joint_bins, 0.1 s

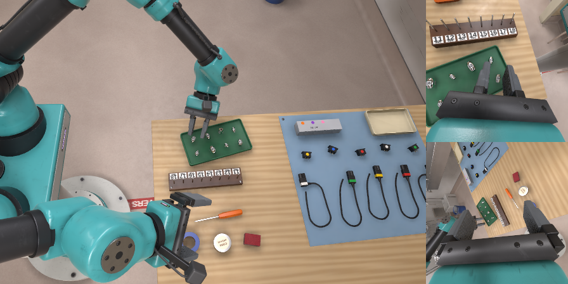R joints -6 3 131 -68 7 -89, 554 -254 304, 70 21 -69, -25 -82 -51, 94. L joints -6 45 93 36 59 58, 587 69 68, -22 -74 -63, -96 29 -1, 27. Camera 530 -365 891, 11 43 -89, 99 -7 9

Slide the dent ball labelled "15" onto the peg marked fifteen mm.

128 128 128 128 128 128 255 128 128 129 128 128 128 73
